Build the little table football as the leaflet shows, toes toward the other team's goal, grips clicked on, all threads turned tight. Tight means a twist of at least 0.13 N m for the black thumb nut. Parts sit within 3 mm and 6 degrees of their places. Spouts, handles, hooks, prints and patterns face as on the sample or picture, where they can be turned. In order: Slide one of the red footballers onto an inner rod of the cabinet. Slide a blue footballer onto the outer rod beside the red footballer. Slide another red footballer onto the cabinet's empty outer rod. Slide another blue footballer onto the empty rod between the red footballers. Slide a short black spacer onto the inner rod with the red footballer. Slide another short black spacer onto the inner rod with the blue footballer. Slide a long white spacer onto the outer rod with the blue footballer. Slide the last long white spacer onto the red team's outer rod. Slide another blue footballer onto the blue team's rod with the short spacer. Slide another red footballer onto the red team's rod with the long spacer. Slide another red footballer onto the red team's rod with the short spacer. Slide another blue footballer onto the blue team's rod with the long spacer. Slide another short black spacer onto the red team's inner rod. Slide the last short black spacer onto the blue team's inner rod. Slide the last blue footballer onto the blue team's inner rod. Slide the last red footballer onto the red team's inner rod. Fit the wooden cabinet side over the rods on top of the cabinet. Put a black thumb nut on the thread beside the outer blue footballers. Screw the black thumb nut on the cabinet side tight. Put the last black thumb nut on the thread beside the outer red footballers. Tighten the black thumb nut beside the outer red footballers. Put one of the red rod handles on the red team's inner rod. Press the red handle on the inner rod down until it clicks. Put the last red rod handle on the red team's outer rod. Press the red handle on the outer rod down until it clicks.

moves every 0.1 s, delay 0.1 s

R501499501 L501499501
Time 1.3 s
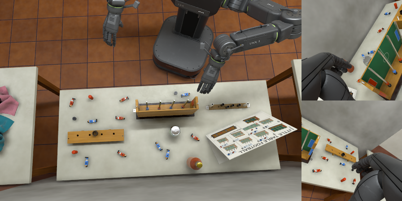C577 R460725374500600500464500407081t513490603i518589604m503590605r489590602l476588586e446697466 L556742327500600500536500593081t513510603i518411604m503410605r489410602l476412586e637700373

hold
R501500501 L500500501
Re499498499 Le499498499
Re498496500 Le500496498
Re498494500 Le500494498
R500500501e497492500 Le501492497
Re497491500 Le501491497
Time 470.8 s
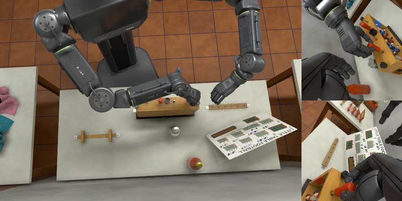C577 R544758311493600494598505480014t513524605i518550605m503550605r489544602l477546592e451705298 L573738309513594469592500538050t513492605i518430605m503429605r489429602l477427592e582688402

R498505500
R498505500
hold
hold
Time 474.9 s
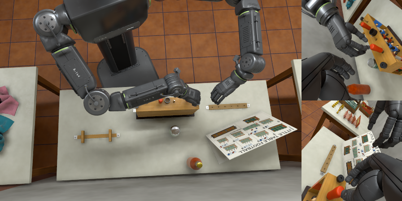C577 R543752310500600500598500480013t513527605i518552606m503553605r489555602l477555592e447705295 L573738309513594469592500538050t513492605i518430605m503429605r489429602l477427592e582688402

Rt500506500i500493500m500495500r500496500l500494500
Rt500506500i500493500m500495500r500496500l500494500
Rt500506499i500494499m500495500r500496500l500494500
Rm500495500r500496500l500495500
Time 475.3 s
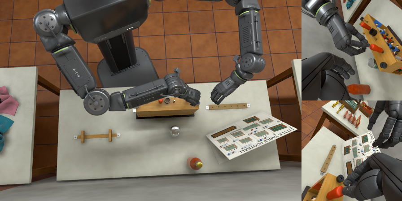C577 R543752310500600500598500480000t513534605i518544606m503546605r489550602l477547592e447705295 L573738309513594469592500538050t513492605i518430605m503429605r489429602l477427592e582688402

Rt500503499m500499500r500494500
Rt500506498i499496499m500500499r500494500
Rr500495500
hold
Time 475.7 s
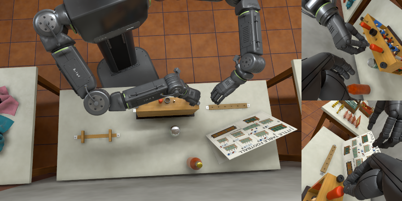C577 R543752310500600500598500480000t512536604i518543606m503545605r489543602l477544592e447705295 L573738309513594469592500538050t513492605i518430605m503429605r489429602l477427592e582688402

hold
R498500501
R498502501e501498500
R498504502
R499505501
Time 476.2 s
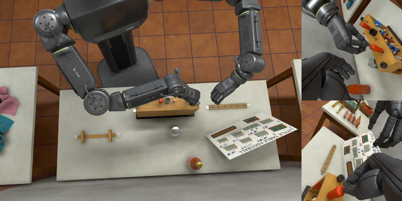C577 R543752310500600500598500480000t512536604i518543606m503545604r489542602l477544592e447705295 L573738309513594469592500538050t513492605i518430605m503429605r489429602l477427592e582688402

R499505501
R499506501
R498506501
R498506501
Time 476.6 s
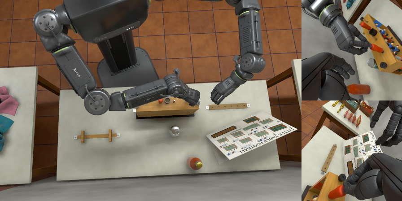C577 R543755311500600500598500480000t512536604i518543606m503545604r489542602l477544592e447705295 L573738309513594469592500538050t513492605i518430605m503429605r489429602l477427592e582688402

R498505501
R498505501
R499505501t501504499
R499506500t501506498i500495498
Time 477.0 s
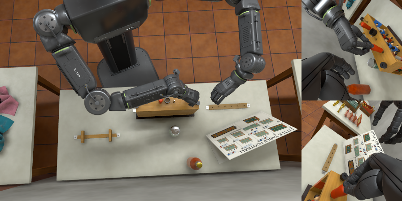C577 R543756311500600500598500480000t512536604i518543606m503545604r489542602l477544592e447706296 L573738309513594469592500538050t513492605i518430605m503429605r489429602l477427592e582688402

R499508500t502513495i499492497m500498499
R499510500t503518492i499489495m501496498
R499511499
R498513499m500497499
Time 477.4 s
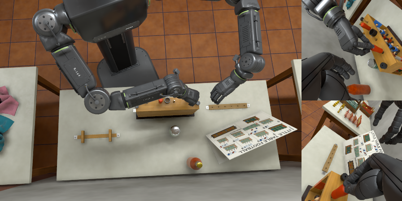C577 R543756311501600500598499480000t511537604i518544606m504544604r489542602l477544592e447706296 L573737309513594469592500538050t513492605i518430605m503429605r489429602l477427592e582688402

R498514498
hold
hold
R498513498500500501500
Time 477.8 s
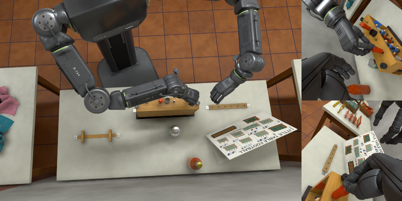C577 R543757311501600500598499480000t511539603i519542605m503544604r489542602l477544592e447707296 L573737309513594469592500538050t513492605i518430605m503429605r489429602l477427592e582689401

hold
hold
R498503497
R498495497t503508496i498495498m500501500r500504501l500503500
R499493498t502493500i499507500m500510501r500509501l499512501
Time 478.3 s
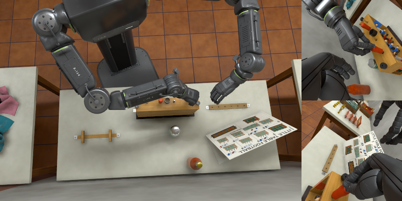C577 R543757311501600500598499480000t511539603i519542605m503544604r489542602l477544592e447707296 L573737309513594469592500538050t513492605i518430605m503429605r489429602l477427592e582689401

Rt501479502i500519501m500516501r500518501l500519500
Rt502477502m501515501r500514500l500514500
R497496502i499514500m500511501l501507499
Rt500492500m500505500r500506499l501505499
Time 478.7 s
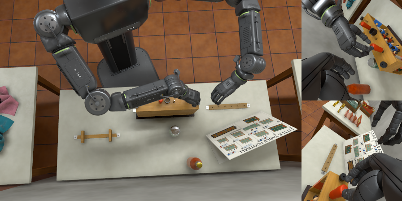C577 R543755311500600500598500480026t513521605i519558606m503560605r489558603l476561593e447706295 L574738308513594469592500538050t513492605i518430605m503429605r489429602l477427592e582688402

hold
hold
Ri500501500
hold
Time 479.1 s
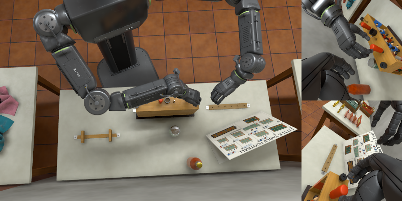C577 R543755311500600500598500480034t513516604i517562606m503563605r489563602l477565592e447706295 L573738309513594469592500538050t513492605i518430605m503429605r489429602l477427592e582688402

hold
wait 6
R499501501
R499506500
R499511500
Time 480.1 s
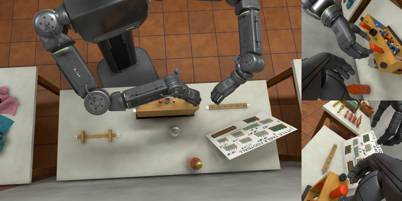C577 R543755311500600500598500480035t512516604i517563606m503563605r489563602l477565592e447706295 L573738309513594469592500538050t513492605i518430605m503429605r489429602l477427592e582688402

R499516500
R499517501
R499512501
R499506501
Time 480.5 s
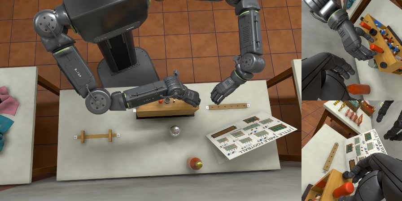C577 R543761311500600500598500480035t512516604i517563606m503563605r489563602l477565592e447709297 L573738309513594469592500538050t513492605i518430605m503429605r489429602l477427592e582688402

hold
hold
hold
Rt500503500i500496500m500497500r500497500l500497500
Rt500505500i500494500m500495500r500495500l500495500
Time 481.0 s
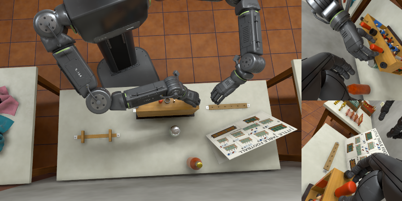C577 R543761311500600500598500480034t512516604i517562606m503562605r489563602l477565592e447709297 L573738309513594469592500538050t513492605i518430605m503429605r489429602l477427592e582688402

Rt500505500i500494500r500495500l500495500
Rt500505500i500494500m500495500r500495500l500495500
Rt500504500i500494500m500495500r500495500l500495500
Rt500504500i500494500m500495500r500495500l500495500
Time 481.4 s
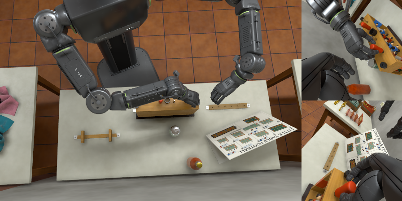C577 R543761311500600500598500480022t513522604i517556606m503557605r489557602l477559592e447709297 L573738309513594469592500538050t513492605i518430605m503429605r489429602l477427592e582688402

Rt500504500i500494500m500495500r500495500l500495500
Rt500499500m500495500r500495500l500495500
Ri500499499m500497500r500495500l500495500
Rt502518494i500489496m500496498r500494500l500494500
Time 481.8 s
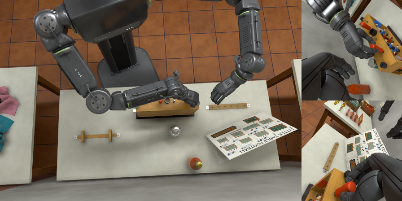C577 R543761311500600500598500480017t513522605i518551606m503552606r489551602l477552592e447709297 L573738309513594469592500538050t513492605i518430605m503429605r489429602l477427592e582688402

Rt504536484i499481492m501492496
Rt506544473i498474487m501488493
Rt506542475
Ri498473486m501485493r500499500l500499500
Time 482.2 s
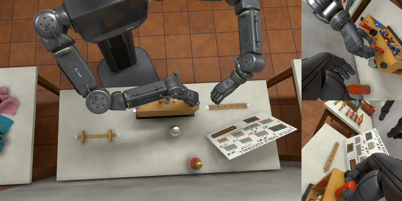C577 R543761311500600500598500480012t513527604i518550606m503552605r489546602l477547592e447709297 L573737309513594469592500538050t513492605i518430605m503429605r489429602l477427592e582688402

hold
Rl500499500
hold
hold
R500498499
R500497499
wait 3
R499499500
hold
hold
R499499500
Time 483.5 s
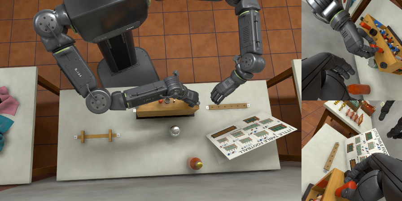C577 R543761311500600500598500480011t514527604i519549605m504552605r489545602l477546592e447709297 L573738309513594469592500538050t513492605i518430605m503429605r489429602l477427592e582688402

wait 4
R499498500501500500500t503530486i497482492m500488495
R499497499502500499500t501510497i499494498m500496499
Rt500499500i499501500m500501500r500501500l500501500
Rt500499500i498505501r500502500l500502500
Rt500499499i499504500m501502499r500503500l500503500
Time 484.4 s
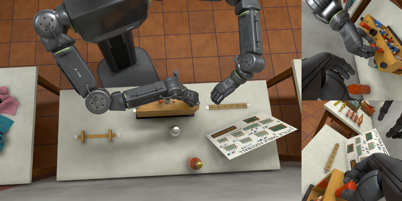C577 R543761311501600502598500480014t514525604i520549605m503554606r489545602l477547592e447709297 L573738309513594469592500538050t513492605i518430605m503429605r489429602l477427592e582688402

R499497499t500499500i499503500m501502500r500503500l500503500
R499489500499500500500t500495500i500507500m500506500r500508500l500507500
R498479501498500500500t499489500i499512500m500510500r500514500l500514500
R494467504t499486500i499516500m499514500r500518500l501516501
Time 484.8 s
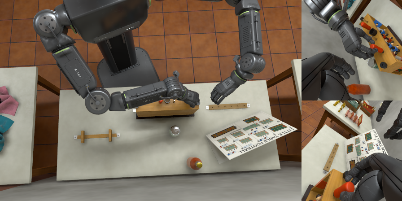C577 R543758310501600501598500480027t513519604i520557606m504560606r489554602l477555592e447708296 L573738309513594469592500538050t513492605i518430605m503429605r489429602l477427592e582688402

R486461506498500500500t499484500i498517500m500517500r500519500l498520500
R473464508499500499500t500484500i499517500m500518500r500516501l500516498
R460471509t500483500i499517500m500518500r500519500l501515496
R451476509m500511499r500514500l501511496e464492480
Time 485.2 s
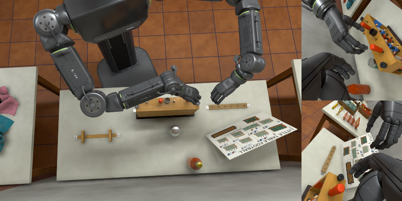C577 R536747312502600499598498480069t513499605i518580606m504582606r489577603l476577591e441704292 L574738309513594469592500538050t513492605i518430605m503429605r489429602l477427592e582688402

R449478507m500504499e463490481
R457481504500500502500l500504498
R467486503l500502499
R480491501
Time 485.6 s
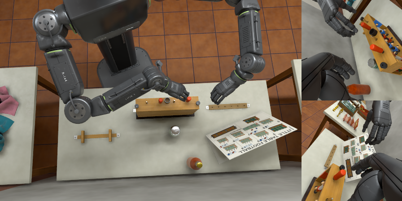C577 R522740314501600499598499480080t513493604i518585606m504586605r489585603l477585587e430701286 L573738309513594469592500538050t513492605i518430605m503429605r489429602l477427592e582689402

hold
hold
hold
hold
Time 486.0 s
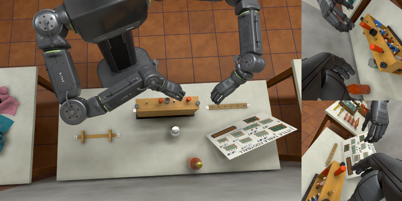C577 R520739314500600499598500480080t513493604i518585606m504586605r489585603l477585587e429700285 L574738309513594469592500538050t513492605i518430605m503429605r489429602l477427592e582689402

hold
hold
hold
hold
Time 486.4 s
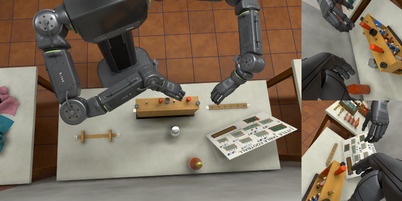C577 R520739314500600499598500480080t513493604i518585606m504586605r489585603l477585587e429700285 L573738309513594469592500538050t513492605i518430605m503429605r489429602l477427592e582689402

hold
hold
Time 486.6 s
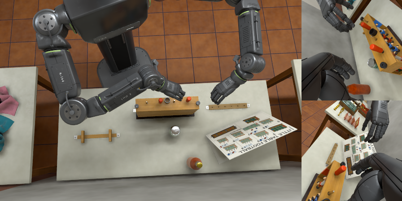C577 R520739314500600499598500480080t513493604i518585606m504586605r489585603l477585587e429700285 L573738309513594469592500538050t513492605i518430605m503429605r489429602l477427592e582689402

hold
hold
hold
hold
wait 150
done
